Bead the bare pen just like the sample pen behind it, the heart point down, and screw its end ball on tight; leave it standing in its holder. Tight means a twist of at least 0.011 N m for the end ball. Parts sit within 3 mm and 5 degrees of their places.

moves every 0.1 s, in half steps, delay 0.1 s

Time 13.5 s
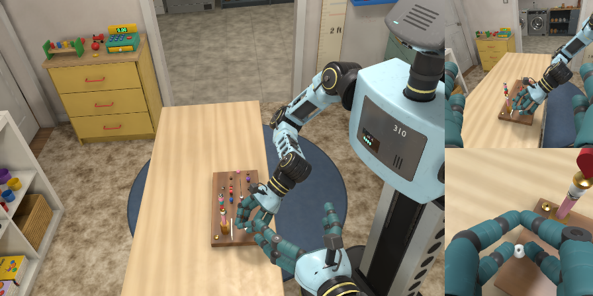C541 R497711408433563461449500586000t519495631i519507631m481513631r481488631e537695504 L521635348473510596596508526112t519566631i519434631m481434631r481566631e595673317

R492420480497452500500
R495422483497452500500
R495428489497452500500
R496432498499452501500
R496438507500450500500
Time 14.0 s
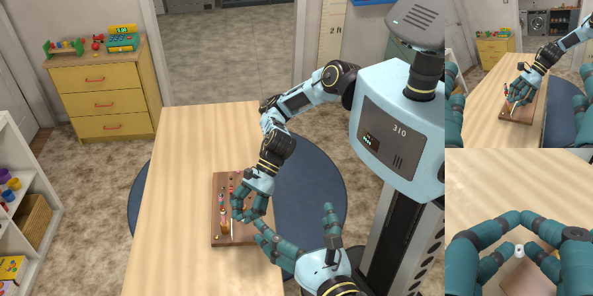C541 R496695404451563440423500563000t519495631i519507631m481513631r481488631e530685509 L520635348473510596596508526112t519566631i519434631m481434631r481566631e595673317

R495444518499450499500
R498450530499452499500
R499454542497452500500
R501460554497452500500
R500468564497452500500
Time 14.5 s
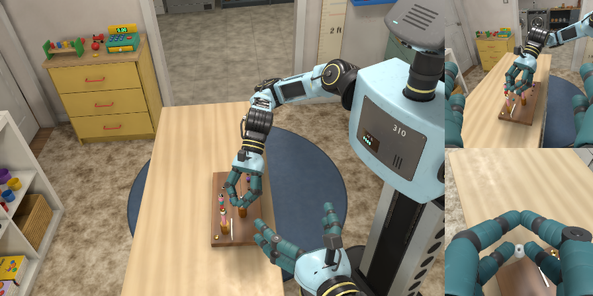C541 R496684408475563426405500532000t519495631i519507631m481513632r481488631e529672521 L520635348473510596596508526112t519566631i519434631m481434631r481566631e595673317

R501474574497452500500
R501478579499452499500
R502480581499452499500
R502490569499456499500
R503506552497466500500
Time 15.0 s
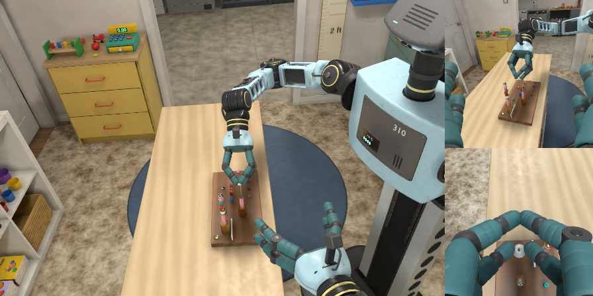C541 R496679422499562422400500501000t519495631i519507631m481513632r481488631e534663530 L520635348473510596596508526112t519566631i519434631m481434631r481566631e595673317

R502516534499478501500
R501516518500490500500
R503508509
hold
hold
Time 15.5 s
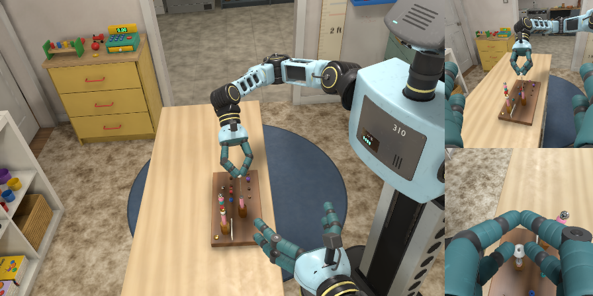C541 R497681430512561422401500485000t519495631i519507631m481513632r481488631e536661533 L520635348473510596596508526112t519566631i519434631m481434631r481566631e595673317

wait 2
R501502499501500499500
R503506497504500499500
R502510496504500499500
R501510499504500499500
R503510500
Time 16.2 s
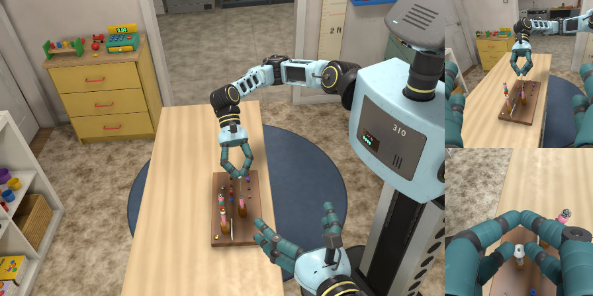C541 R497682429513563423401501485000t519495631i519507631m481513632r481488631e535663532 L520635348473510596596508526112t519566631i519434631m481434631r481566631e595673317

R503512500
R503522500
R501534501
R501540501e506504503
R501542501
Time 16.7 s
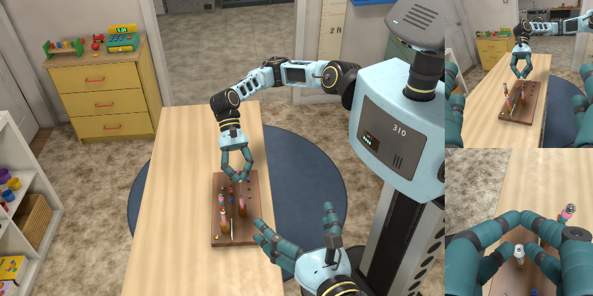C541 R497687429513563424401502485000t519495631i519507631m481512631r481488631e536664532 L520635348473510596596508526112t519566631i519434631m481434631r481566631e595673317

R501542501
R501544501
R501544501
R503544500
R503540500
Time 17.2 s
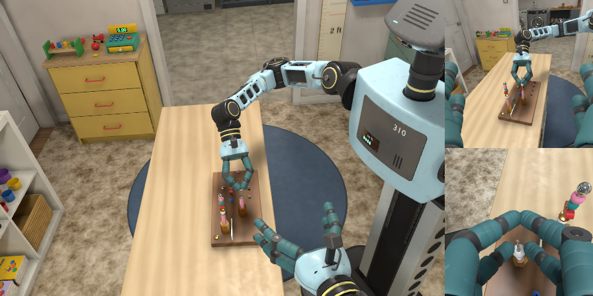C541 R497696429513563424401502485000t519495631i519507631m481512631r481488631e536665532 L520635348473510596596508526112t519566631i519434631m481434631r481566631e595673317

R503534500
R501520501
hold
hold
hold
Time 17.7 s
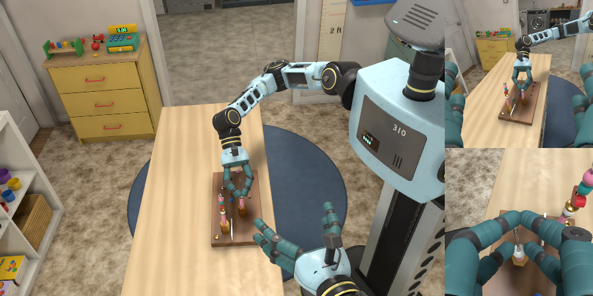C541 R497702429513563424401502485000t519495631i519507631m481512631r481488631e537667531 L520635348473510596596508526112t519566631i519434631m481434631r481566631e595673317

hold
Rt500504498i500494497m500492497r500508497
Rt500496499i500502499m500499498r500501498
Rt500487500i500511500m500506499r500494499
Rt500484500i500513500m500508499r500492499
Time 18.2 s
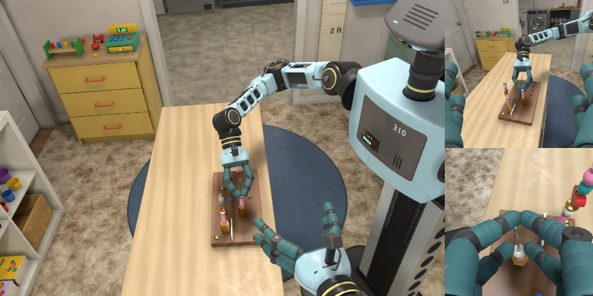C541 R497702429513564424401502485000t519494631i519508631m481513631r481487631e537667531 L520635348473510596596508526112t519566631i519434631m481434631r481566631e595673317

Rm500509500r500491500
Rm500505500r500495500
hold
hold
R501494507
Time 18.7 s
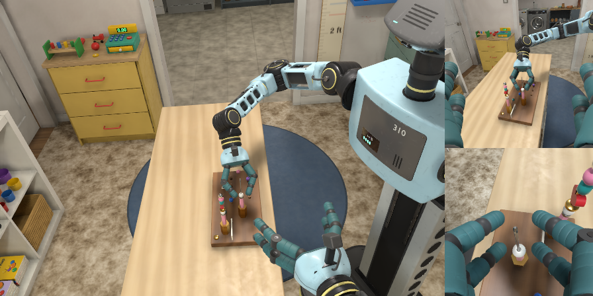C541 R497702429513564424401502485025t519479631i519520631m481521631r481479631e537667531 L520635348473510596596508526112t519566631i519434631m481434631r481566631e595673317

R499486520
R496478537
R495470549
R494468555
R496468551
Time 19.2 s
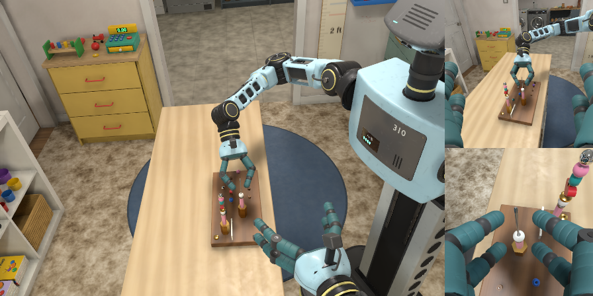C541 R495698437513563424401502485026t519479631i519521631m481521631r481479631e540659536 L520635348473510596596508526112t519566631i519434631m481434631r481566631e595673317

R498476538
R499486523
R501494510
hold
hold
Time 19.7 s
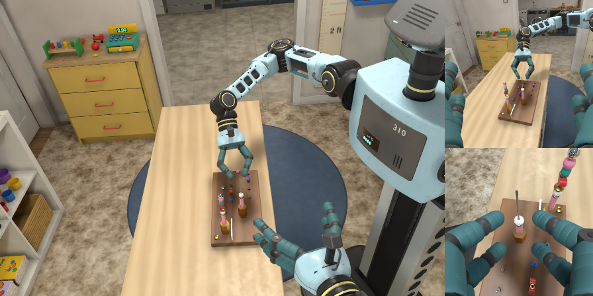C541 R495695442513563424401502485026t519479631i519521631m481521631r481479631e541652538 L520635348473510596596508526112t519566631i519434631m481434631r481566631e595673317

Ri500501500
Rt500494502i500507502m500506502r500494502
Rt500479504i500521504m500521504r500479504
Rt500469503i500533503m500535503r500464503
Rt500463498i500538499m500537499r500462499
Rt500473496i500529496m500529496r500471496
Ri500517496r500484496
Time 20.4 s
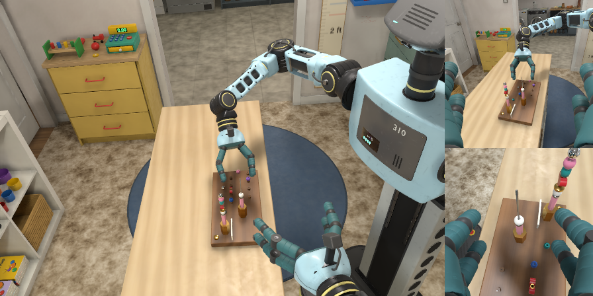C541 R495695442513564424401502485083t519449635i519549635m481550635r481450635e541652538 L520635348473510596596508526112t519566631i519434631m481434631r481566631e595673317

Rm500508498
hold
R499498501500502500500t500506500i500495500m500494500r500506500
R480498502506512494500t500512500i500488500m500488500r500512500
R459496506512524489500t500512500m500488500r500512500
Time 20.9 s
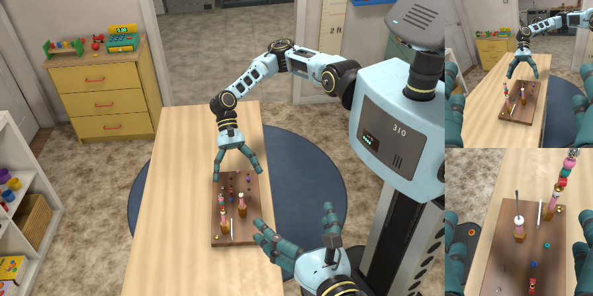C541 R495695442513564424401502485112t519435631i519565631m481565631r481435631e541652538 L520635348473510596596508526112t519566631i519434631m481434631r481566631e595673317

R442496508519532485500t500511500i500489500m500489500r500511500
R432498510520536484500t500512500i500490500m500489500r500511500
R429504501522538482500t500512495i500489497m500489497r500511497
R431508494522540482500t500511489i500489493m500489493r500511492
R437514483522540482500t500516482i500488486m500487486r500513486
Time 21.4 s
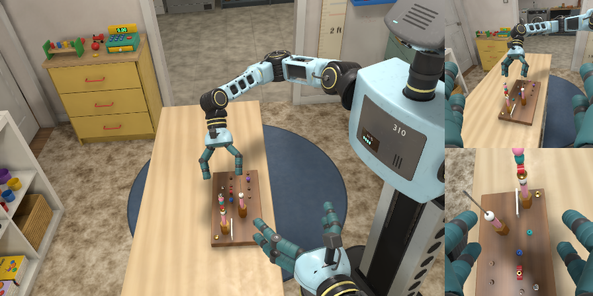C541 R481695443504572431402515510072t519457629i519546631m481545630r481455630e534663531 L520635349473510596596508526112t519566631i519434631m481434631r481566631e595673317

R443520474522540482500t500514485i500484483m500484483r500515483
R453524471523540484500t500511489i500487486m500487486r500513486
R461524468523540484500t500509493i500490489m500490489r500510489
R465526467522540485500t500508497i500492494m500492494r500509494
R466528464522540485500t500510498i500492496m500492496r500508496
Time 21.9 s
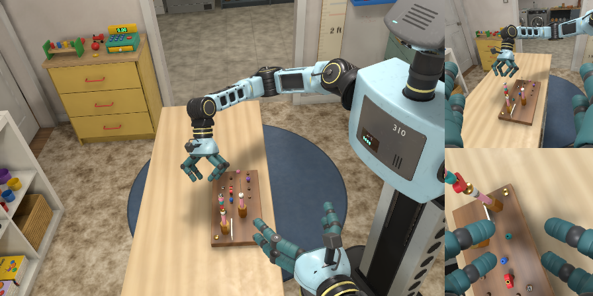C541 R469700438496583444412524541035t519476610i519527612m481527612r481473611e525669519 L520635348473510596596508526112t519566631i519434631m481434631r481566631e595673317

R467530460520540484500t500505499i500490498m500491498r500510498
R467532457522540482500t500503499i500499498m500499498r500501498
R470536454522540482500t500506497i500494496m500494496r500506496
R471536453523540484500t500501500i500497499m500497499r500502499
R476536454523540484500t500504498i500491496m500491496r500509496
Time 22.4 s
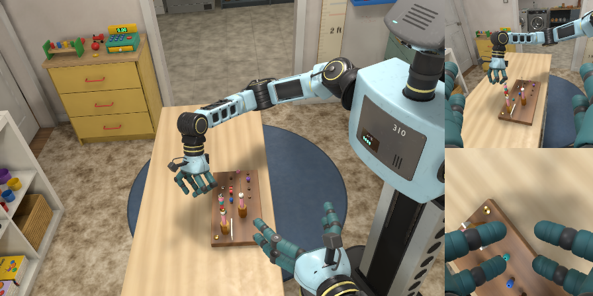C541 R461707429494591459431526568018t519485607i519519608m481519607r481482607e517672503 L520635348473510596596508526112t519566631i519434631m481434631r481566631e595673317

R480534458522540485500t500498502i500498502m500498502r500501502
R484532463522538485500t500502500i500498500m500498500r500502500
R490530466523538484500t500498502i500502503m500502503r500498503
R495530463522538482500
R502530462522540482500
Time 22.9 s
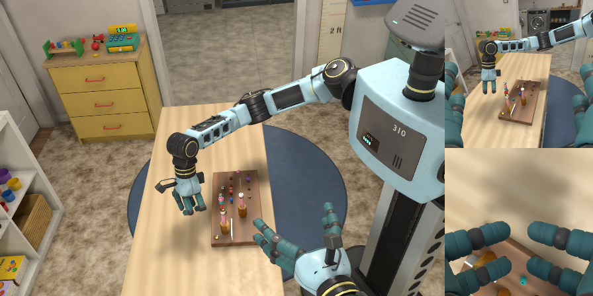C541 R457714421497597474454521586013t519486608i519515608m481515608r481485607e513671489 L520635348473510596596508526112t519566631i519434631m481434631r481566631e595673317

R515530464520540484500
R528528465522540485500
R545524471523538484500
R554520476522538482500
R558518483520536484500
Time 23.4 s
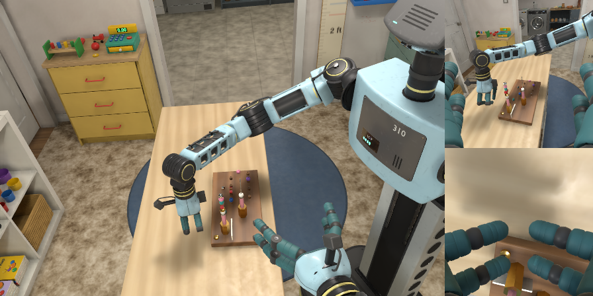C541 R461721414505599490484511598016t519484609i519516609m481516609r481484609e512670474 L520635348473510596596508526112t519566631i519434631m481434631r481566631e595673317

R556518486517532486500
R538512491512522489500
R520506498
hold
hold
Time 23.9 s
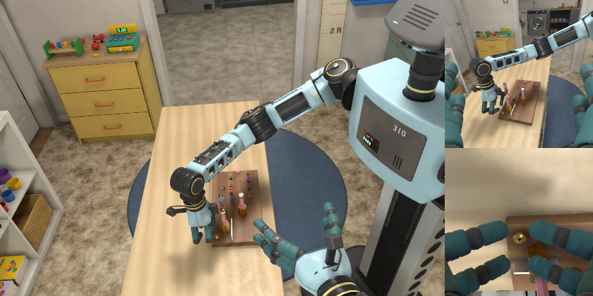C541 R470724411514599500505500600016t519484609i519516609m481516609r481484609e514672469 L521635348473510596596508526112t519566631i519434631m481434631r481566631e595673317

hold
R503514503
R503530503
R503542503
R503542503
R506536503
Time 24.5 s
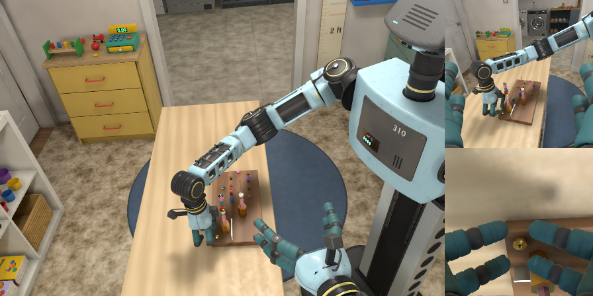C541 R471729411514599500505500600016t519484609i519516609m481516609r481484609e515674468 L520635348473510596596508526112t519566631i519434631m481434631r481566631e595673317

R506528503e500504497
R504516502
hold
hold
hold
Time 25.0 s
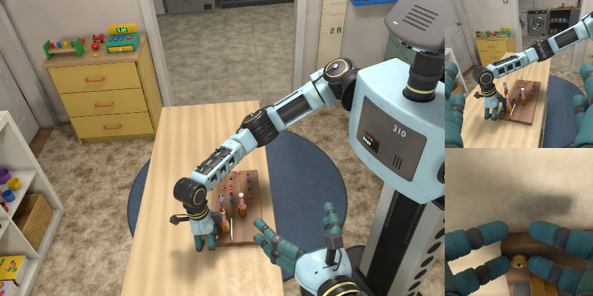C541 R471734411514599500505500600016t519484609i519516609m481516609r481484609e515674468 L521635348473510596596508526112t519566631i519434631m481434631r481566631e595673317

Rt500505500i500495500m500495500r500505500
hold
Rt500505500i500495500
Rt500505500i500495500m500501500r500499500
Rt500505500i500495500m500501500r500499500
Rt500505500i500495500
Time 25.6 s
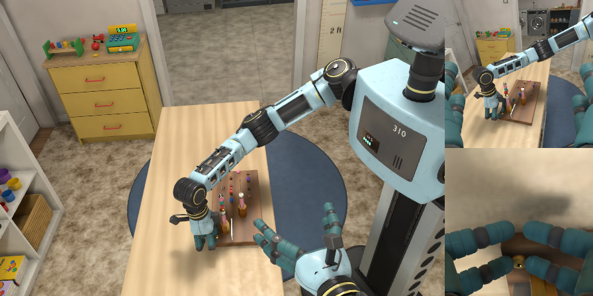C541 R471734411514599499505500600003t519491609i519510609m481513609r481487609e515674468 L521635348473510596596508526112t519566631i519434631m481434631r481566631e595673317

hold
Rt500500499i500498498m500497499r500503499
Rt500501498i500497497m500496498r500504498
hold
Rt500503498i500497497m500495498r500505498
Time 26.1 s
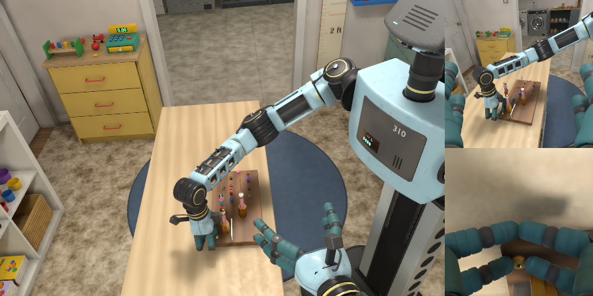C541 R471734411514599499505500600000t519493608i519506608m481513608r481488608e515674468 L521635348473510596596508526112t519566631i519434631m481434631r481566631e595673317

Ri500497498
Rt500502499
R503502503
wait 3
R503500503
hold
R503498503
hold
hold
R501498501m500496498
R501496501t500502498i500496497r500505497
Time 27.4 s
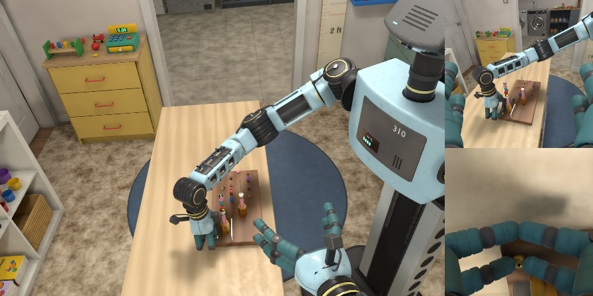C541 R471733411514599500505500600000t519494608i519506608m481511608r481489608e515674469 L521635348473510596596508526112t519566631i519434631m481434631r481566631e595673317

Rt500503498i500495497m500495497
R501494501m500494497r500506497
R503490503t500503498i500494496m500493496r500506496
R503484503t500504498r500507496
R503476503m500493495
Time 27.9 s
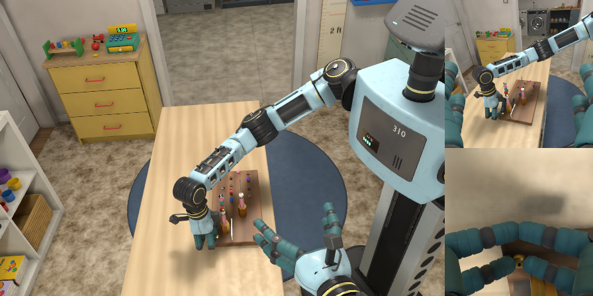C541 R471732411514599500505500600000t519494608i519506608m481511609r481489609e515674469 L520635348473510596596508526112t519566631i519434631m481434631r481566631e595673317

R501472501
R501476501r500507495
hold
hold
hold
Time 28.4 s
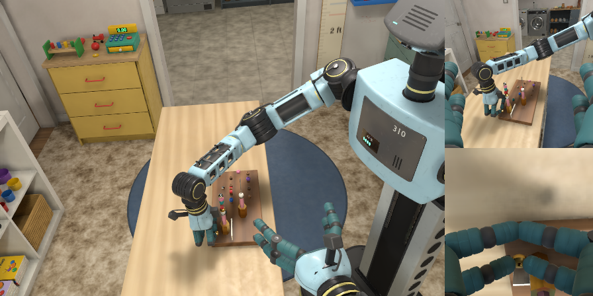C541 R471728411514599500505500600000t519495608i519506608m481511609r481489609e514673469 L521635348473510596596508526112t519566631i519434631m481434631r481566631e595673317

hold
R496476496
R490452493
R486430497500496500500
R489422505500490500500
R493418515500486500500
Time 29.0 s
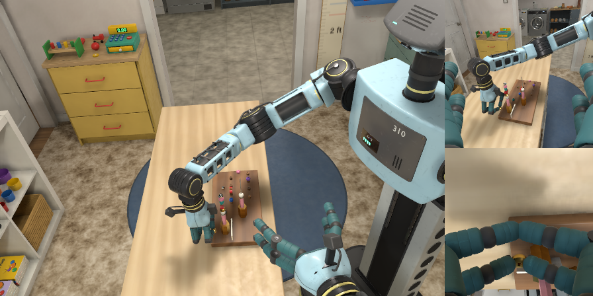C541 R469720410514599500504500600000t519495608i519506608m481511609r481489609e513669468 L520635348473510596596508526112t519566631i519434631m481434631r481566631e595673317

R497418520500484500500
R498418524499482499500
R498418524499480499500
R502420526500480500500e486458514
R508420526500480500500e485452522
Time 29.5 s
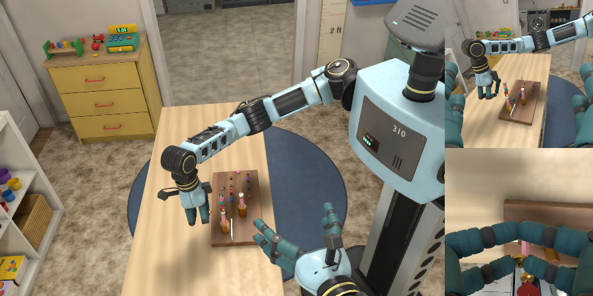C541 R468704414514599500493501600000t519495608i519506608m481511609r481489609e510664470 L521635348473510596596508526112t519566631i519434631m481434631r481566631e595673317

R519424532501478499500e485450534
R532432536501476499500e486452544
R547446538501476499500e491460558
R561460538500478497500e496464565
R571476537500480497500e500470566
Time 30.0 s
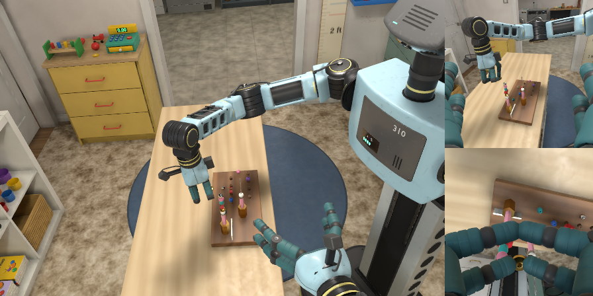C541 R472689420512599503476500597000t519495608i519506608m481511609r481490608e508654479 L520635348473510596596508526112t519566631i519434631m481434631r481566631e595673317

R577490537500482497500e504470568
R578498536500482497500e508474567
R576504533500484497500e510474560
R560516526500488497500e507482540
R539526515500492497500
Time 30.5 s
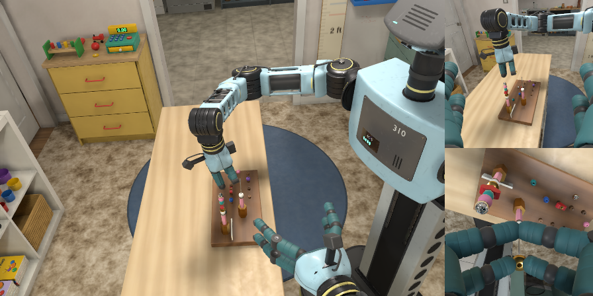C541 R489686428511599505462500592000t519495608i519506608m481511609r481490608e509647497 L521635348473510596596508526112t519566631i519434631m481434631r481566631e595673317

R521524508
R508514503
R504506502500500497500
hold
hold
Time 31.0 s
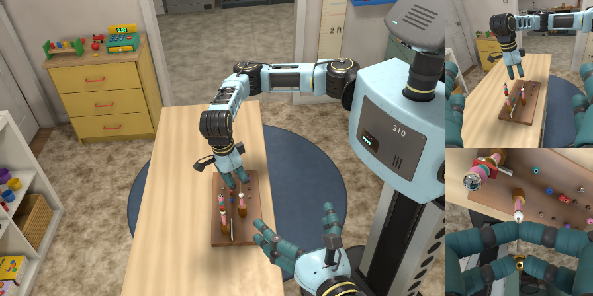C541 R492690429513599506459500591000t519495608i519506608m481511609r481490608e509648498 L520635348473510596596508526112t519566631i519434631m481434631r481566631e595673317

hold
R501498501499500501500
R500498500494500511500
R500496500490500521500
R500496500485500528500
R500494500482500531500
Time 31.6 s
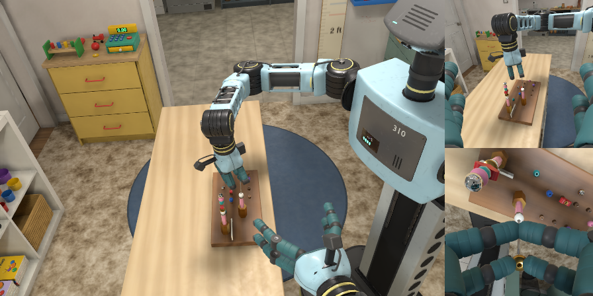C541 R492690429506600502459501591000t519495608i519506608m481511609r481490608e510648502 L520635348473510596596508526112t519566631i519434631m481434631r481566631e595673317

R500496500482500531500
R500496500484500529500
R503502500490500521500
R503508500
R501512501
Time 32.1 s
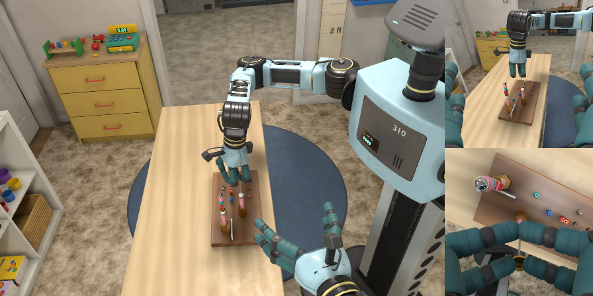C541 R491690429486599491459502591000t519495608i519506608m481511609r481490608e513648508 L521635348473510596596508526112t519566631i519434631m481434631r481566631e595673317

R501514501
hold
hold
hold
hold
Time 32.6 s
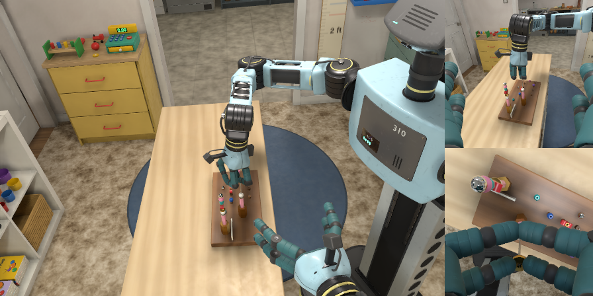C541 R491692429485598491459502591000t519495608i519506608m481511609r481489608e513649508 L520635348473510596596508526112t519566631i519434631m481434631r481566631e595673317

hold
R501514501
R501528501
R501540501
R501544501499500501500
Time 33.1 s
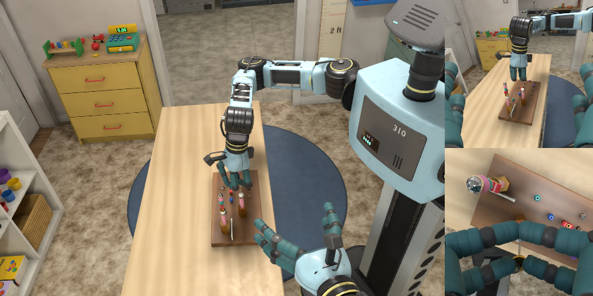C541 R491696429485599491459502591000t519495608i519506608m481511609r481490608e513650508 L521635348473510596596508526112t519566631i519434631m481434631r481566631e595673317

R501544501
R503542503
R501538501
R501532501
R501522501
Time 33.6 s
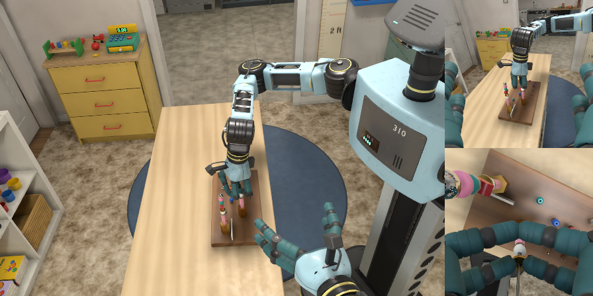C541 R491704429485598490459503591000t519495608i519506608m481511608r481489608e514654509 L520635348473510596596508526112t519566631i519434631m481434631r481566631e595673317

hold
hold
hold
Rr500506496
Rt500499498i500499497m500497497r500502497
Rt500491500i500508500m500504499r500495499
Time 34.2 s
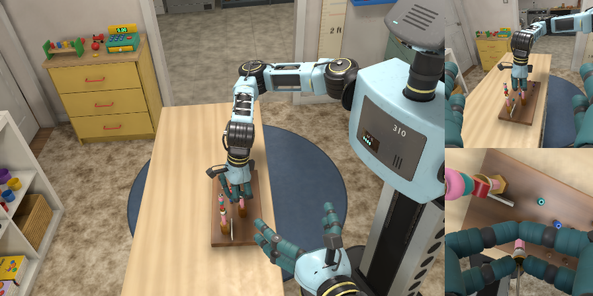C541 R491706429485598490459503591000t519495608i519506608m481511608r481489608e514654509 L520635348473510596596508526112t519566631i519434631m481434631r481566631e595673317

Rt500489501i500514501m500509501r500490501
Rt500489501i500514501m500511501r500489501
Rt500491501i500510501m500508501r500493501
hold
Rm500501500
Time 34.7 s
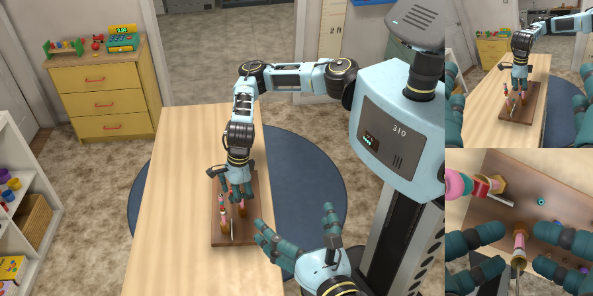C541 R491706429485598490459503591024t519480609i519520609m481521609r481479609e514654509 L520635348473510596596508526112t519566631i519434631m481434631r481566631e595673317

R504498502
R515490507
R527482513
R542472521
R550468524e511482526
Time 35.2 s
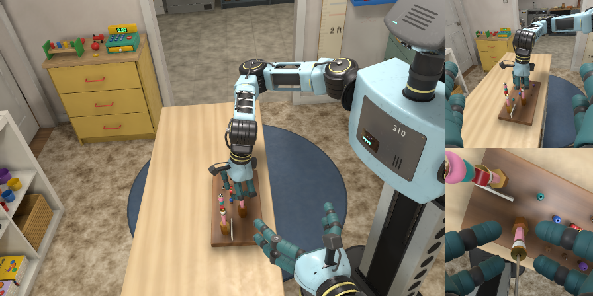C541 R494703430484598490459503591026t519479609i519521609m481521609r481479609e515653511 L520635348473510596596508526112t519566631i519434631m481434631r481566631e595673317

R550468524
R543472519
R529482513
hold
hold
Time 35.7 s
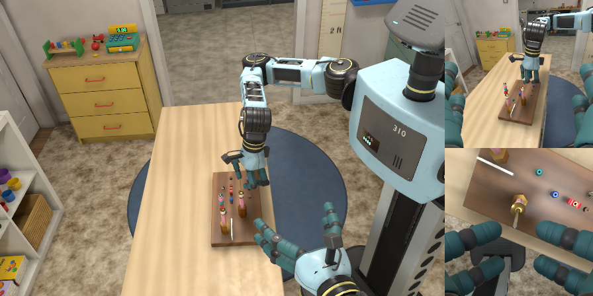C541 R502699434484598490459503591026t519479609i519521609m481521609r481479609e517651515 L521635348473510596596508526112t519566631i519434631m481434631r481566631e594673317

R501498501
hold
Ri500500501m500500501r500500501
Rt500495507i500505507m500505507r500495507
Rt500482517i500519518m500519518r500481518
Rt500467521i500535521m500535521r500465521
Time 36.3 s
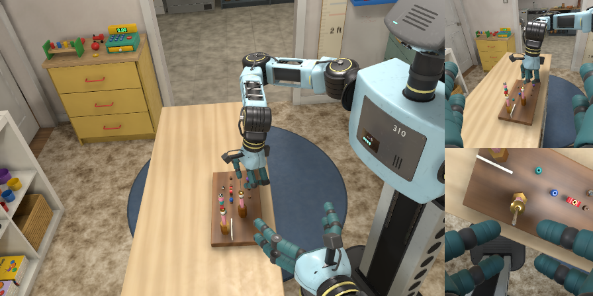C541 R502698434485598490459503591031t519476613i519523612m481523612r481477612e517651516 L520635348473510596596508526112t519566631i519434631m481434631r481566631e595673317

Rt500463515i500536516m500536516r500464516
Rt500475506i500530506m500529506r500470506
Ri500516501m500516501r500483501
Rt500495500
Rt500497500m500503500
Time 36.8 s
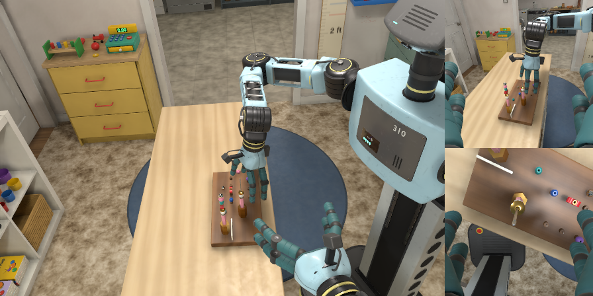C541 R502698434485598490459503591112t519436632i519566631m481565631r481434631e517651516 L520635348473510596596508526112t519566631i519434631m481434631r481566631e595673317

hold
Re501522499
Re503544492
R503500500e506564489
Re508570482
Re510576479
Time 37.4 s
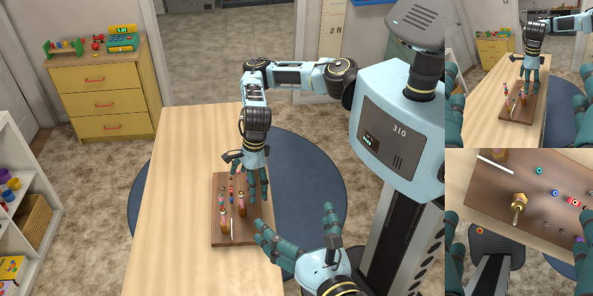C541 R502698434485598490459503591112t519434631i519566631m481566631r481434631e518656515 L520635348473510596596508526112t519566631i519434631m481434631r481566631e595673317

Re515580475
Re518582469
Re516568471
hold
hold
